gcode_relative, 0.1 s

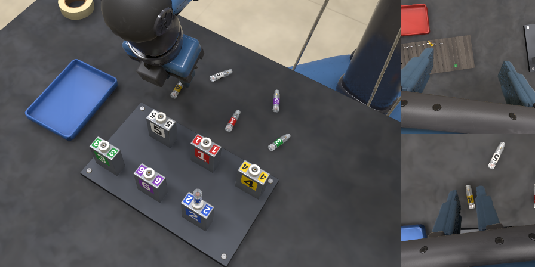R 529 -151 44, -35 -11 -93, -28 96 -1, 25. L 556 282 199, 51 -3 -86, -12 -99 -4, 94. Camera 823 169 595, -37 -34 -86, -69 73 1

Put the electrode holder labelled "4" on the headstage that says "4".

T1 G91 G1 X0.3 Y0.5 Z-3.3 A-0.6 B1.9 C0.4 S25.2
T2 G91 G1 X0.0 Y-0.1 Z0.0
